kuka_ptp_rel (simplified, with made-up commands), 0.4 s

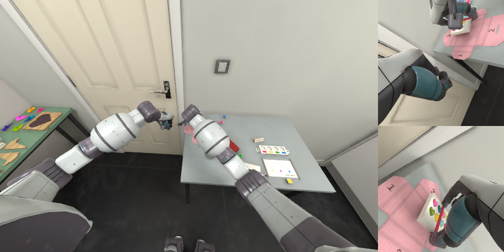R joints 42 6 -44 84 -14 -84 20, 748 -11 864, 9 -48 -87, 98 19 -1, 45, tips 22 13 153, 22 102 154, 9 55 79. L joints 38 46 -42 108 35 -67 11, 654 231 893, 5 20 -98, -87 49 5, 0, tips 48 -78 127, 30 -53 80, 8 -50 80. Torso joints 561. Base. Camera 116 9 1539, 66 8 -75, 12 -99 0

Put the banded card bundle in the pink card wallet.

R: PTP_REL {A1 -0.29, A2 -1.76, A3 -0.78, A4 -2.95, A5 -2.96, A6 -0.01, A7 3.07}
R: GRIP(30.3)
